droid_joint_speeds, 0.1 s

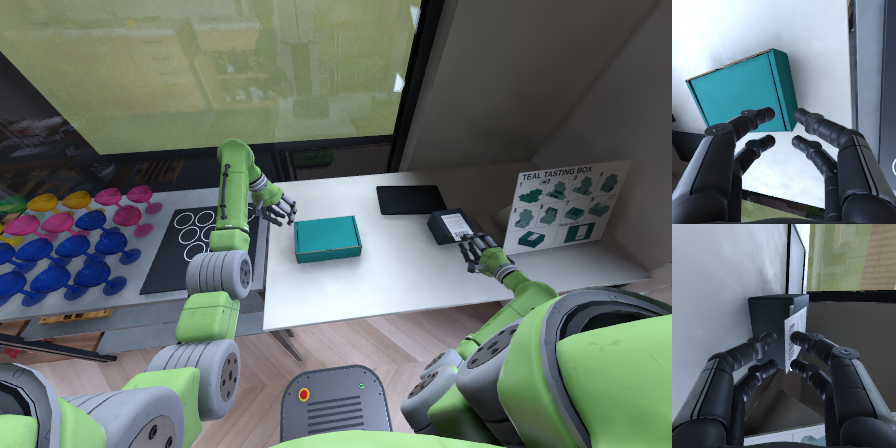R joints 63 -12 33 78 88 -85 -47, 479 -512 838, 93 5 -38, 37 2 93, 14, tips 18 -15 147, 18 15 147, -18 15 147, -18 -16 147. L joints -1 26 49 34 81 -148 -35, 607 102 899, -8 -33 -94, 23 91 -34, 20, tips 18 18 146, 18 -18 147, -18 -18 147, -18 18 147. Torso joints 641. Base. Head -7 52. Camera 108 -10 1481, 61 -7 -79, -12 -99 0

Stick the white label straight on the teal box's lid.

[-0.11, 0.08, -0.03, -0.06, -0.08, 0.13, -0.01, 0.96, 0.000, 0.019, 0.000, 0.000, -0.019, 0.000, 0.000, -0.018, 0.000, 0.000, 0.018, 0.000, 0.00, -0.01, 0.01, 0.00, 0.01, -0.01, 0.01, 0.84, 0.000, 0.000, 0.000, 0.000, 0.000, 0.000, 0.000, 0.000, 0.000, 0.000, 0.000, 0.000, 0.000, 0.000, 0.000, 0.00, 0.00, 0.00]
